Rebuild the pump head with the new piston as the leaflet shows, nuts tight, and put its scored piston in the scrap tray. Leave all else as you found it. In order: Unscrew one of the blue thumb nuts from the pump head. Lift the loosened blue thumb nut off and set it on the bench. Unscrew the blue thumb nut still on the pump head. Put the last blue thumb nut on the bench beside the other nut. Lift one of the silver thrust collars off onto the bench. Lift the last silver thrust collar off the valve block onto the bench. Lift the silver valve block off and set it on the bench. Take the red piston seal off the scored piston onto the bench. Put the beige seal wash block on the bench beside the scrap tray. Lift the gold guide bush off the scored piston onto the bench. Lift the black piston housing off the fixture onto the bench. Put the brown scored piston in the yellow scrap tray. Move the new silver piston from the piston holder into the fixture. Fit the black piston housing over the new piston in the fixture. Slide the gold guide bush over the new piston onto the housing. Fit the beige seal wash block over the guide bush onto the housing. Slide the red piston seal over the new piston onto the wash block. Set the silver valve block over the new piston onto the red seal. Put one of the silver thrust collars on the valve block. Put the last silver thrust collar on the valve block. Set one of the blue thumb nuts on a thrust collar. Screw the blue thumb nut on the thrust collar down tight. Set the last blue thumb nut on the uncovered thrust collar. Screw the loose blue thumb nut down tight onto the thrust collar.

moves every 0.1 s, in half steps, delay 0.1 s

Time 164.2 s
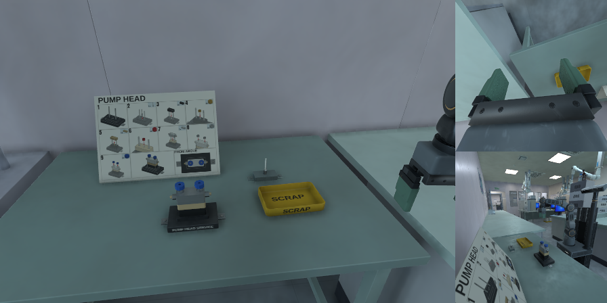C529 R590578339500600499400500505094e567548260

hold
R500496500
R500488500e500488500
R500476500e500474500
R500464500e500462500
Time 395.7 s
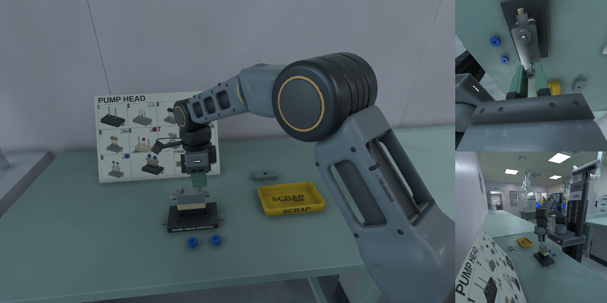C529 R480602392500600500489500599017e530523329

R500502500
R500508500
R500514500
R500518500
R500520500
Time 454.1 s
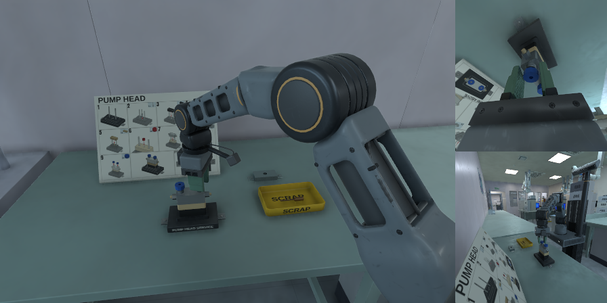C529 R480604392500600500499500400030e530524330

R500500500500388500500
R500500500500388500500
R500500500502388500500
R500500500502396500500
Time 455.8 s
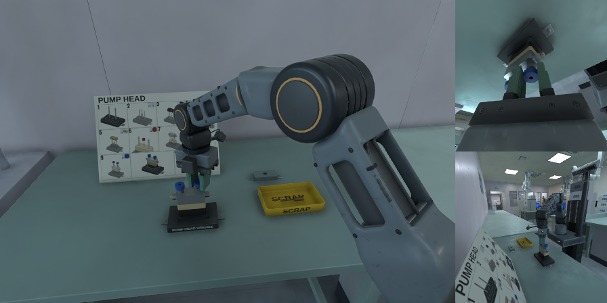C529 R480604392500600500584500446024e530524330

R500500500500602500500
R500500500500604502500
R500500500500604502500
R500500500500604500500
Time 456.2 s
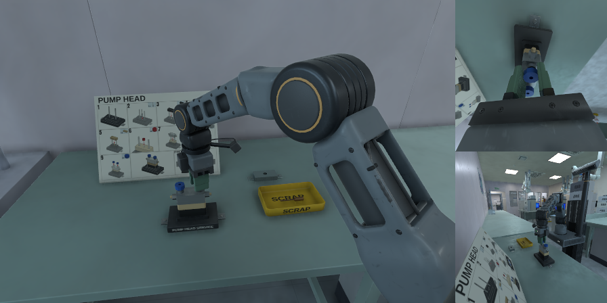C529 R480604392500600500523500403024e530524330

R500500500500604502500
R500500500500604502500
R500500500500604502500
R500500500500604502500
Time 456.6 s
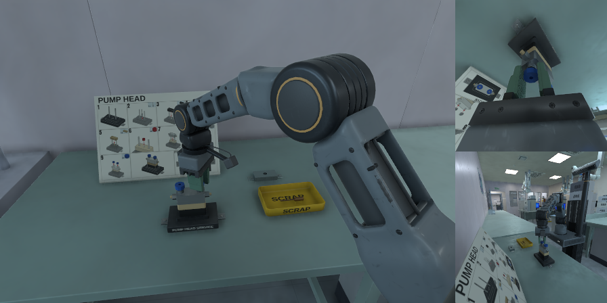C529 R480604392500600500448500415024e530524330

R500500502498604502500
R500500502500604502500
R500500502500604502500
R500500502500604502500
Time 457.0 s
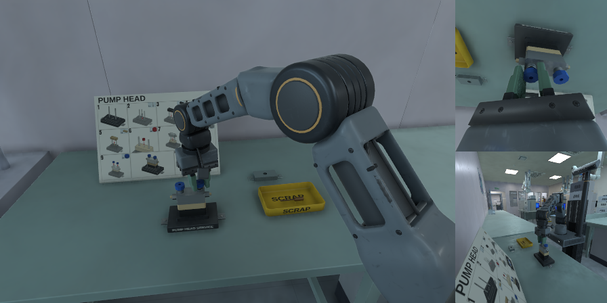C529 R480605391501600500403501476024e530524330

R500500502500604502500
R500500502500604502500
R500500502500604502500
R500500502500604502500
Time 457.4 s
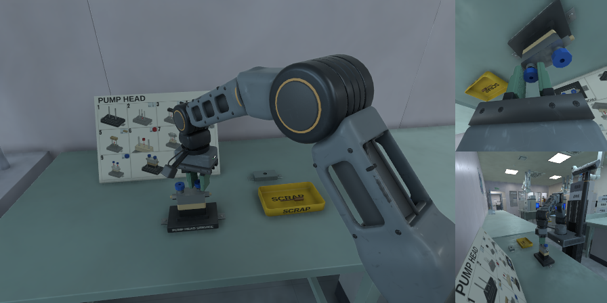C529 R480605391501600500414501551024e530524330

R500500502500604502500
R502500500502604502500
R502500500502604502500
R502500500500604502500
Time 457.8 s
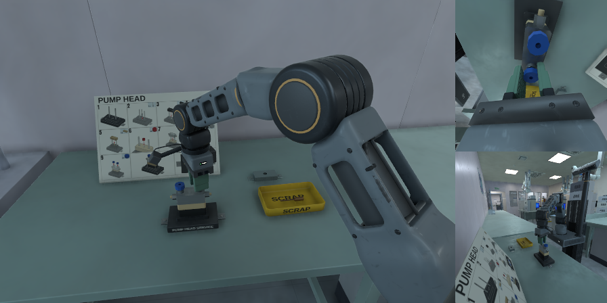C529 R480605392501600500475501597024e530524330

R502500500500604502500
R502500500500604500500
R502500500500596500500
R502500500500562500500
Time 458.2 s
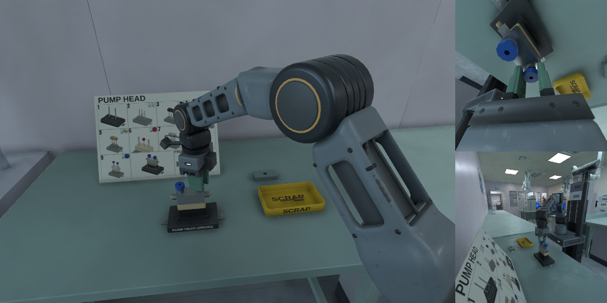C529 R480605392500600500549500587024e530524330

hold
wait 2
R502498500500500500510
R502498500500500500506
hold
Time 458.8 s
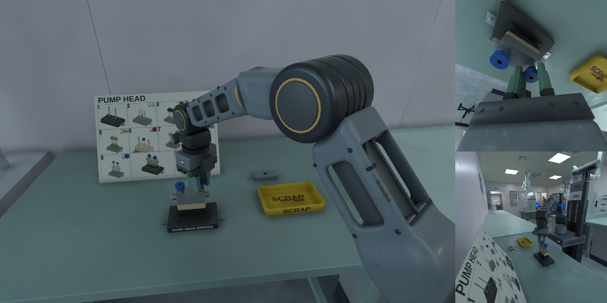C529 R480605392500600500565500576024e530524330

hold
R500500500
hold
R500500500500474500500
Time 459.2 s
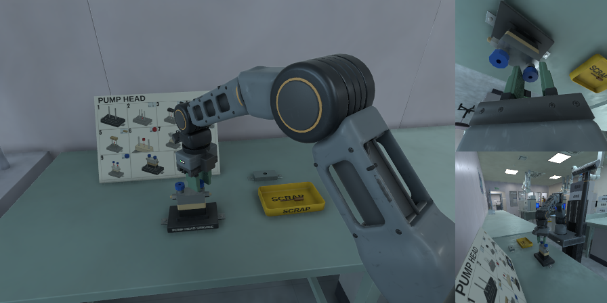C529 R480604392500600500565500576030e530524330

R500500500502430500500
R500500500502400500500
R500500498500390500500
R500500500500388500500
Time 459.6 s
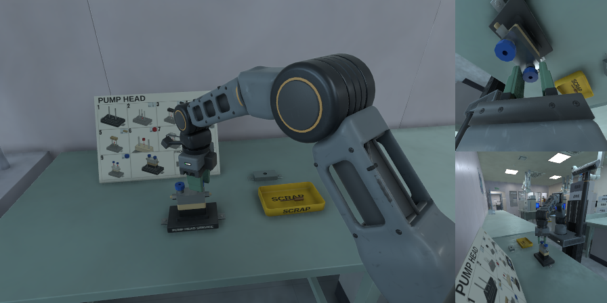C529 R480605392500600500515500599030e530524330

R500500500500388500500
R500500500500388500500
R500500500500388500500
R500500500502388498500
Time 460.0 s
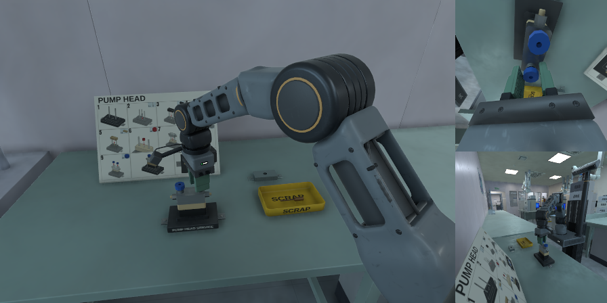C529 R480605392500600500437500578030e530524330

R500500500502388498500
R500498500500388500500
R500500500500388500500
R500500500500388500500
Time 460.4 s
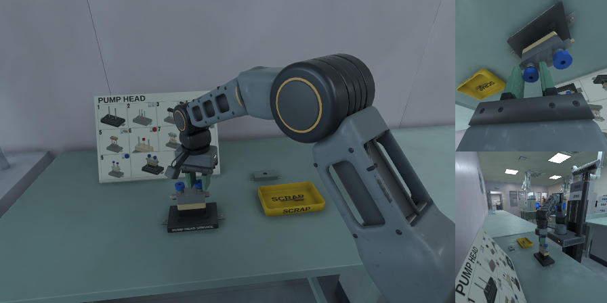C529 R480604392500600500400500505030e530524330

R500500500500388500500
R502500500500388500500
R502500500500388498500
R500500500502388498500
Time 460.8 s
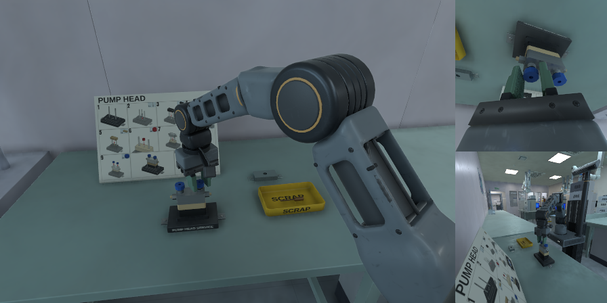C529 R480605392500600500429500429030e530524330

R498500500502388500500
R500500500500388500500
R500498500500388500500
R500500500500388500500
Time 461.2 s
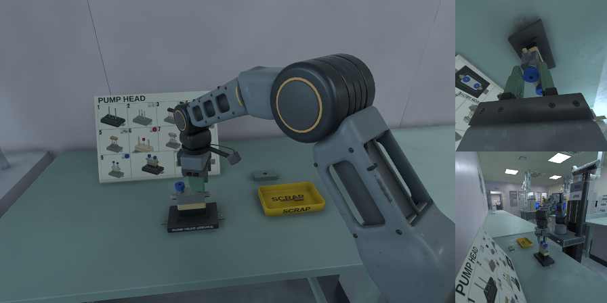C529 R480605392500600500506500400030e530524330

R500500500500388500500
R502500500502388500500
R502500500502388500500
R500500500500414498500
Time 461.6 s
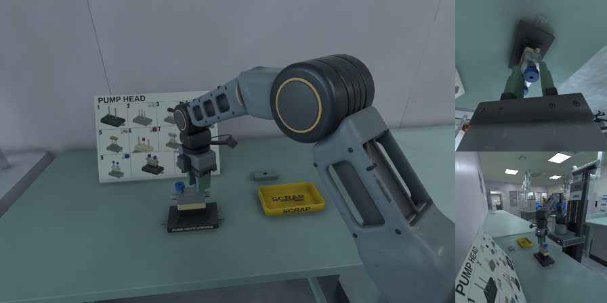C529 R480605392500600500578500437030e530524330

R500500500500458498500
R500500500500488500500
hold
R500500500500502500470
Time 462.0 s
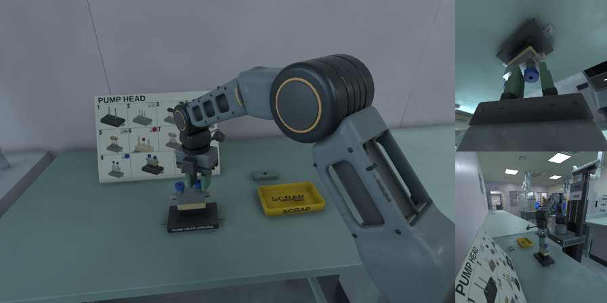C529 R480604392500600500593500463030e530524330

hold
hold
hold
hold
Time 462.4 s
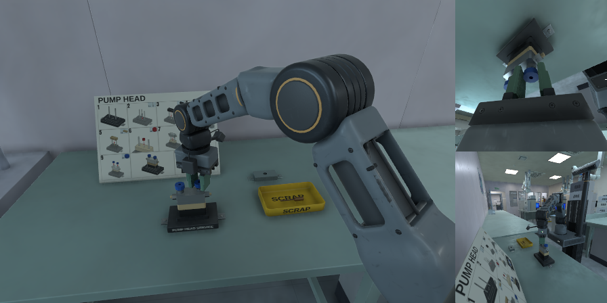C529 R480605392500600500593500462024e530524330

hold
R500500500500524500500
R500500500500568500500
R500500500500600502500
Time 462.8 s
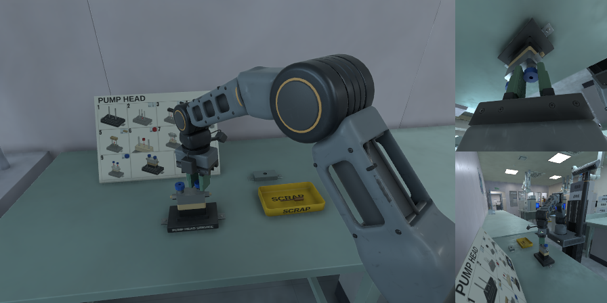C529 R480605392500600500582500442024e530524330

R500500500500610502500
R500500500500612502500
R500500500500614502500
R500500500500612502500
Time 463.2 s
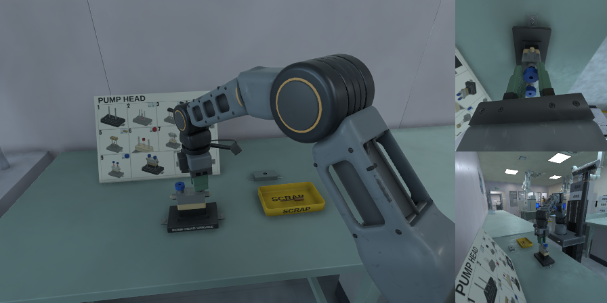C529 R480605392500600500512500401024e530524330

R500500500500612502500
R500500500500612502500
R500500500500612502500
R500500500500612502500
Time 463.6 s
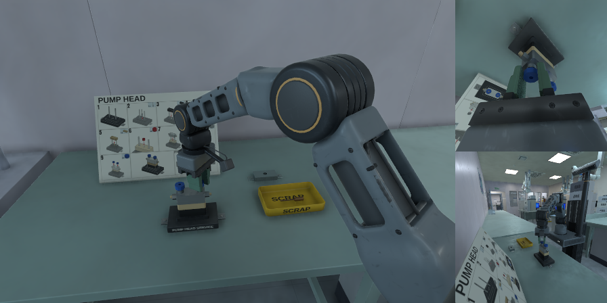C529 R480605392501600500434500425024e530524330

R500500500500612502500
R500500500500612502500
R500500500500612502500
R500500500500612502500
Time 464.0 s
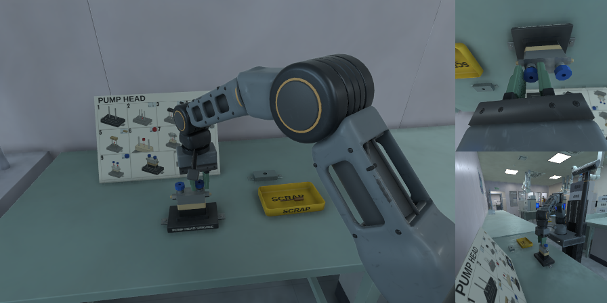C529 R480605392501600500400501498024e530524330

R500500500500612502500
R500500500500612502500
R500500500500612502500
R500500500500614502500
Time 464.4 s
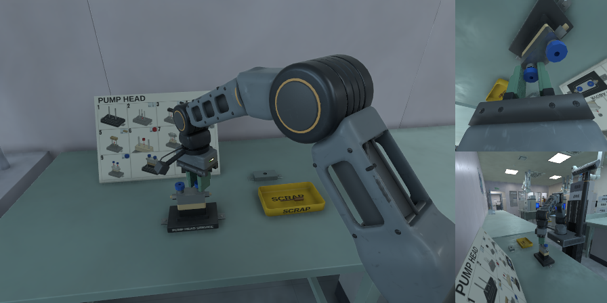C529 R480605392501600500440501580024e530524330

R500500500502612502500
R500500500502612502500
R502500500502612502500
R502500500502612502500
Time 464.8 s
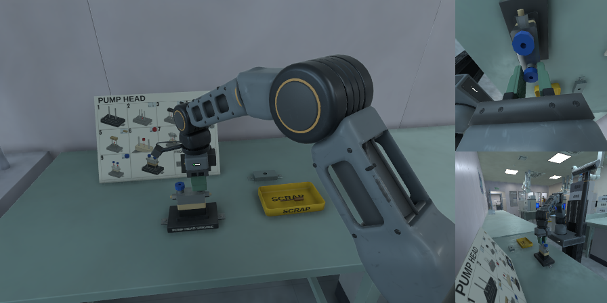C529 R480605392500600500509500600024e530524330

R502500500500612500500
R500500500500588500500
R500500500500542500500
hold
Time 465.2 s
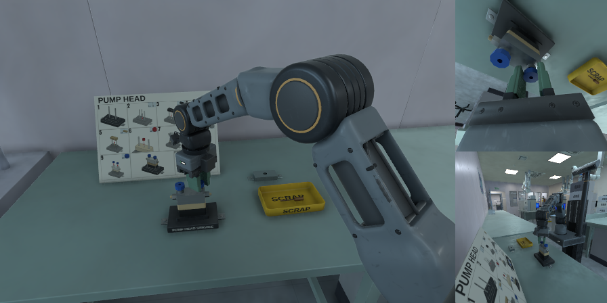C529 R480605392500600500564500577024e530524330

hold
R500500500500500500510
R500500500500500500506
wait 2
R502500500500492500500
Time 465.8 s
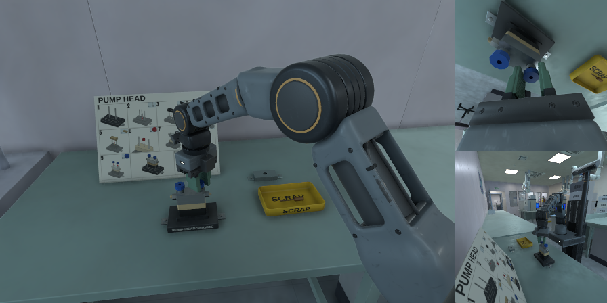C529 R480605392500600500564500577034e530524330

R502500500500454500500
R500498500500412500500
R500498500500392500500
R500500500500388500500
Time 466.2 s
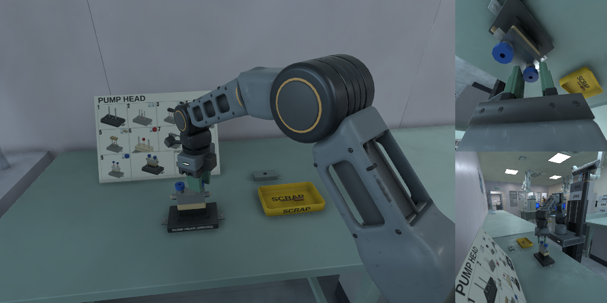C529 R480605392500600500526500597030e530524330

R500500500502388500500
R500500500502388500500
R500500500500388500500
R500500500500388500500
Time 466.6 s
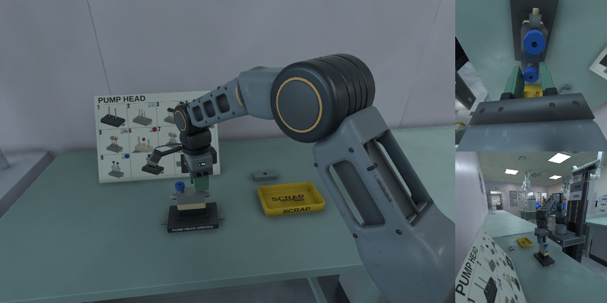C529 R480605392500600500445500583030e530524330

R500500500500388500500
R500500500500388500500
R500500500500388498500
R500500500502388498500
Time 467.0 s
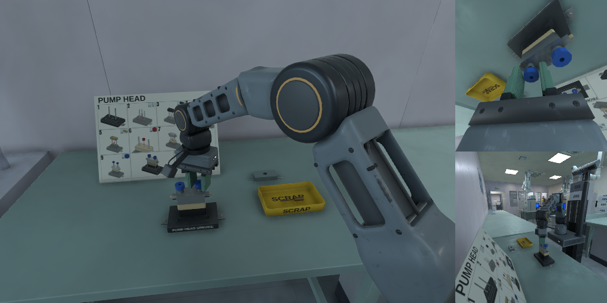C529 R480605392500600500401500515030e530524330

R500500500500388500500
R502500500500388500500
R502500500500388500500
R500498500500388500500
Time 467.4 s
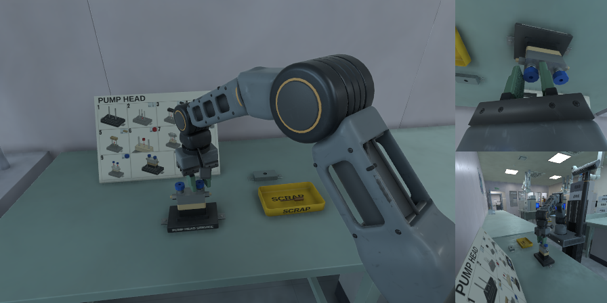C529 R480605392500600500423500436030e530524330

R500500500500388500500
R500500500502388500500
R500500500502388500500
R500500500500388498500
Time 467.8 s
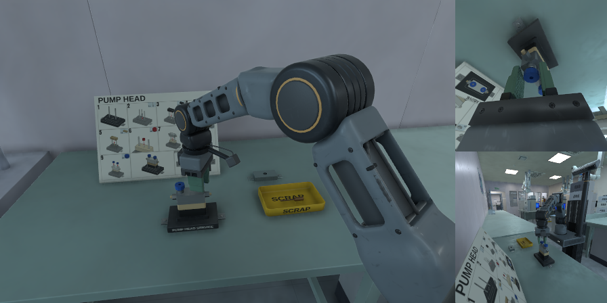C529 R480605392500600500495500400030e530524330

R500500500500388498500
R500500500500388500500
R500500500500388500500
R500500500502396500500
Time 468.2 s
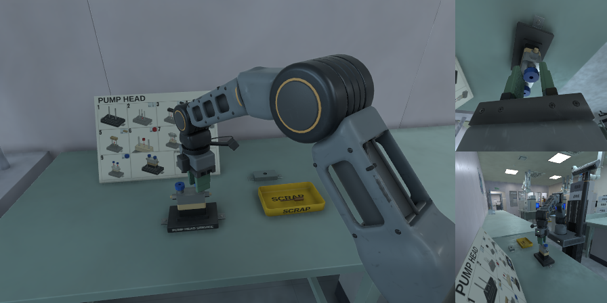C529 R480605392500600500571500430030e530524330

R500500500502434500500
R500498500500476500500
R500500500
R500500500500502500470
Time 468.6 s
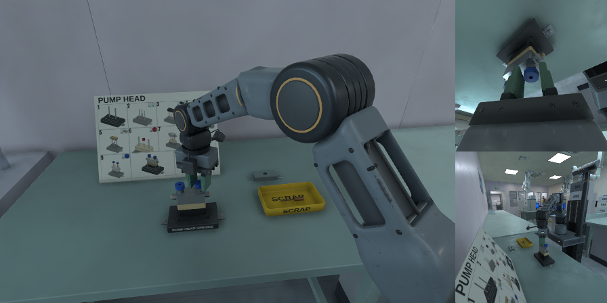C529 R480605392500600500593500463030e530524330

hold
R500500500500500500500
hold
R500500500
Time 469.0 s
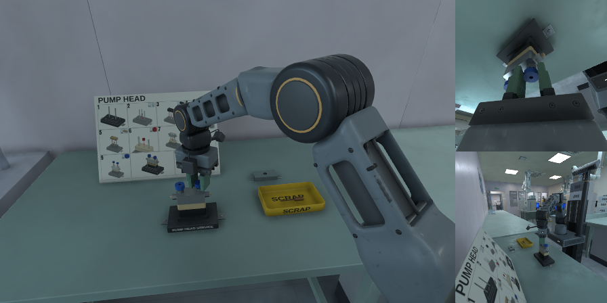C529 R480605392500600500593500463024e530524330

hold
R500500500500508500500
R500500500500546500500
R500500500500588502500
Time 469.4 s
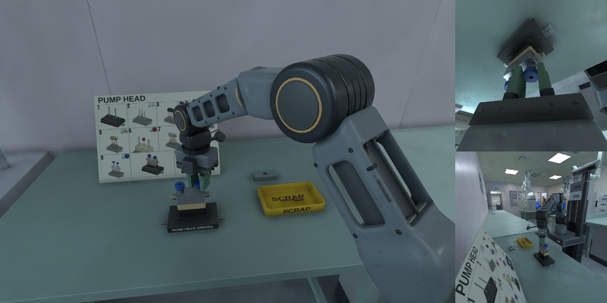C529 R480605392500600500586500450024e530524330

R500500500500608502500
R500500500500612502500
R500500500500612502500
R500500500500612502500
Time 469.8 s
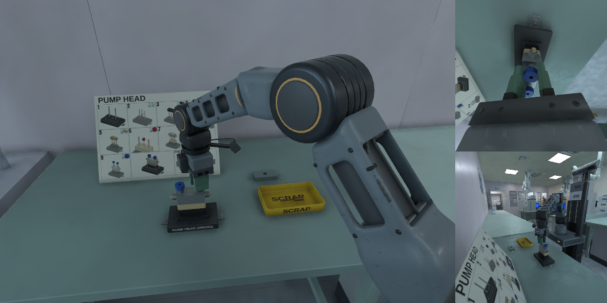C529 R480605392501600500522500402024e530524330

R500500500500612502500
R500500500500612502500
R500500500500612502500
R500500500500612502500
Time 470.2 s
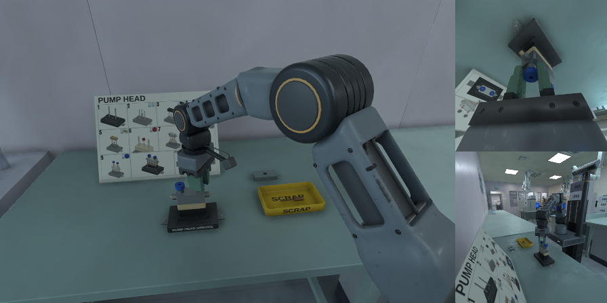C529 R480605392501600500442500418024e530524330

R500500500500612502500
R500500500500612502500
R500500500500612502500
R500500500500612502500
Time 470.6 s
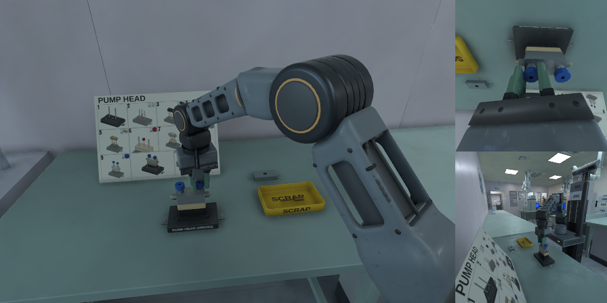C529 R480605392501600500401501488024e530524330

R500500500500612502500
R500500500500612502500
R500500500502612502500
R500500500502612502500
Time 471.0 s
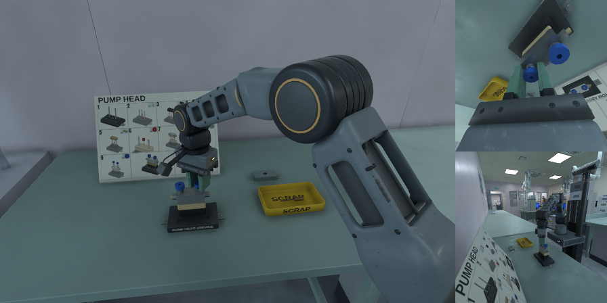C529 R480605392501600500425501566024e530524330

R500500500500612502500
R500500500500612502500
R500500500502612502500
R500500500502612502500
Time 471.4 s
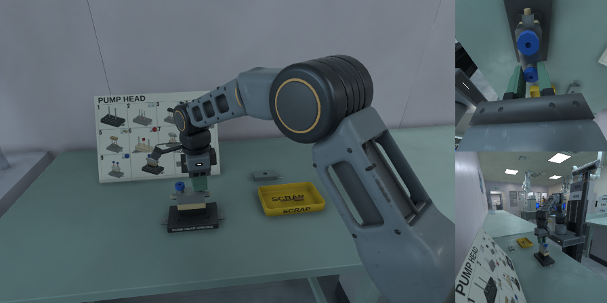C529 R480605392500600500498500600024e530524330

R502500500500612500500
R502500500500604500500
R502500500500566500500
hold
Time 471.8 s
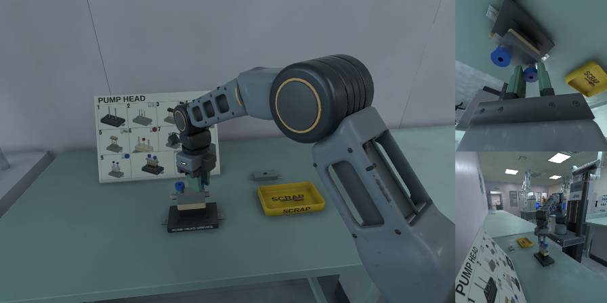C529 R480605392500600500563500578024e530524330

R500500500500504500500
hold
hold
R500500500500498500510
R500500500500498500506
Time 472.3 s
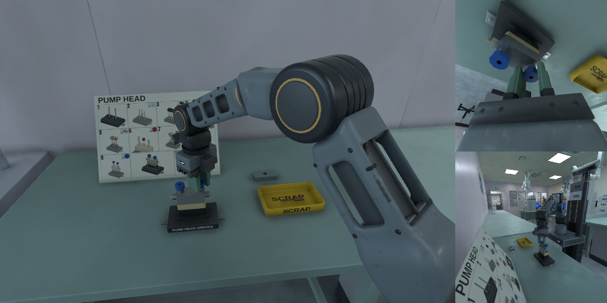C529 R480605392500600500564500577024e530524330

hold
hold
hold
hold
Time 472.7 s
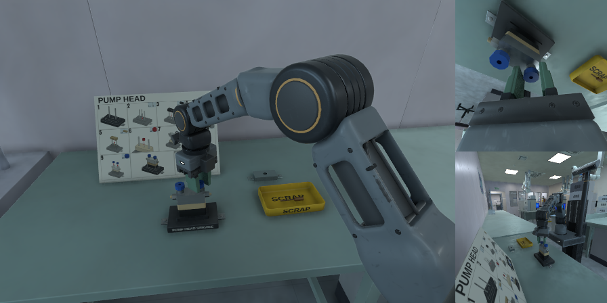C529 R480605392500600500564500577030e530524330

R500500500500494500500
R500500500500456500500
R502500500500416500500
R502500500500398500500
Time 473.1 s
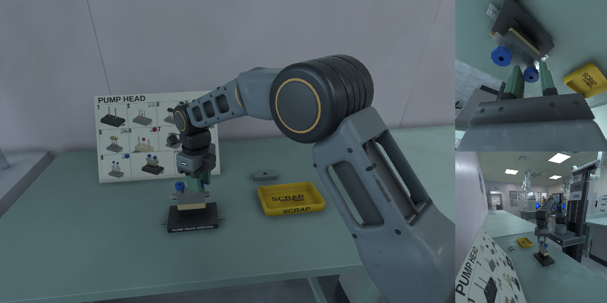C529 R480605392500600500537500593030e530524330

R500500500500394500500
R500500500502392500500
R500500500502392500500
R500498500500392500500
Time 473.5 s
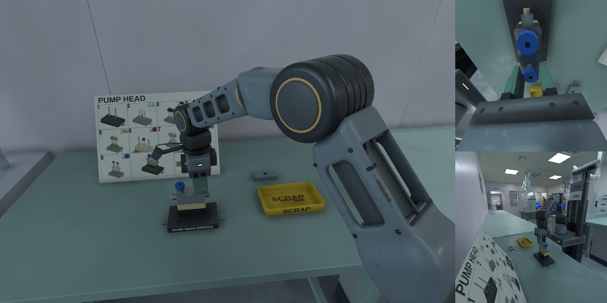C529 R480605392500600500459500591030e530524330

R500498500500394500500
R500500500500394500500
R500500500500394500500
R500500500500394498500
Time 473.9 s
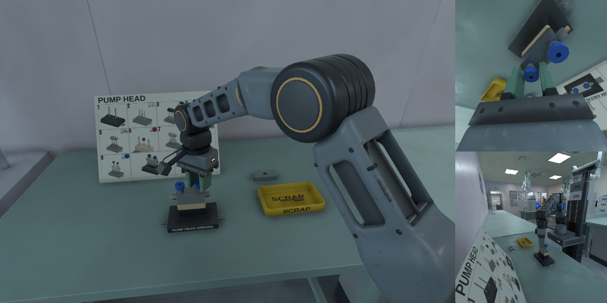C529 R480605392500600500406500534030e530524330

R500500500500392498500
R500500500500392500500
R500500500500394500500
R502500500502394500500
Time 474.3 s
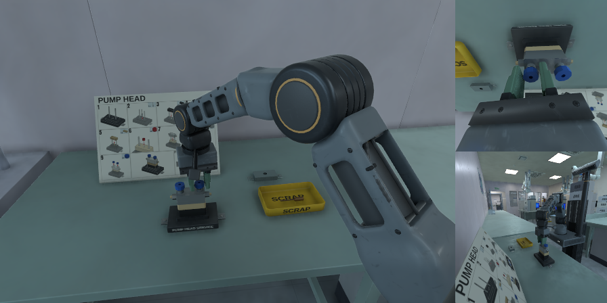C529 R480605392500600500410500457030e530524330

R500500500500392500500
R500500500500392500500
R500500500500394500500
R500500500502394500500
